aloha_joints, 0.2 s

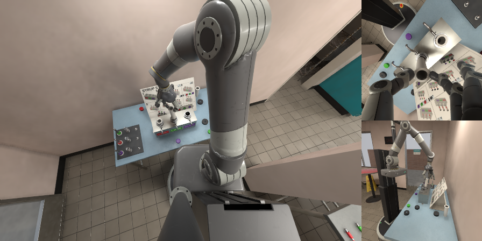R joints -17 24 17 117 -28 55 -27, 440 218 269, -6 -11 -99, 55 83 -12, 35, tips 0 -30 175, 30 95 177, 0 28 177, -30 95 176. Torso joints 883. Base. Head 0 63. Camera 3 156 944, 45 0 -89, -1 -100 0
[-0.303, 0.417, 0.297, 2.050, -0.497, 0.954, -0.478, 0.23, 0.000, -0.030, 0.175, 0.030, 0.095, 0.177, 0.000, 0.028, 0.177, -0.030, 0.095, 0.176, 0.883, 0.000, 0.000, 0.000, -0.008, 1.102]

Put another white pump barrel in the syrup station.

[-0.297, 0.408, 0.299, 2.069, -0.487, 0.918, -0.468, 0.13, 0.000, -0.011, 0.168, 0.030, 0.095, 0.177, 0.000, -0.001, 0.166, -0.030, 0.095, 0.177, 0.883, 0.000, 0.000, 0.000, -0.007, 1.102]
